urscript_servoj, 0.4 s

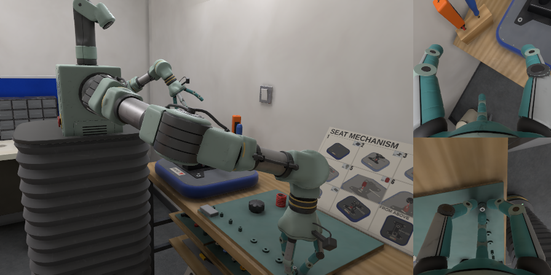R joints 57 82 -74 75 -115 87 4, 376 -640 30, 0 0 -100, -80 60 0, 22, tips 0 -19 147, 17 9 147, -17 10 147. L joints 63 61 -38 113 -132 103 -109, 535 304 266, 50 -30 -81, -51 -86 1, 142, tips 0 82 147, 71 -41 147, -71 -41 147. Torso joints 413. Base. Camera -96 -1061 479, 46 85 -24, 88 -47 3
servoj([1.0028, 1.4235, -1.2947, 1.3004, -2.0151, 1.5131, 0.0680]) # right
rq_move(216) # right
set_thumb([0.000, -0.019, 0.147]) # right
set_index([0.017, 0.009, 0.147]) # right
set_middle([-0.017, 0.010, 0.147]) # right
servoj([1.0930, 1.0631, -0.6607, 1.9708, -2.3100, 1.7935, -1.8965]) # left
rq_move(0) # left
set_thumb([0.000, 0.082, 0.147]) # left
set_index([0.071, -0.041, 0.147]) # left
set_middle([-0.071, -0.041, 0.147]) # left
set_torso([0.413])
set_base([0.000, 0.000, 0.0000])

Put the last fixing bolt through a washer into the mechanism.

servoj([1.0031, 1.4237, -1.2951, 1.3012, -2.0150, 1.5126, 0.0684]) # right
rq_move(236) # right
set_thumb([0.000, -0.013, 0.147]) # right
set_index([0.013, 0.007, 0.147]) # right
set_middle([-0.012, 0.007, 0.146]) # right
set_base([0.000, 0.000, -0.0003])
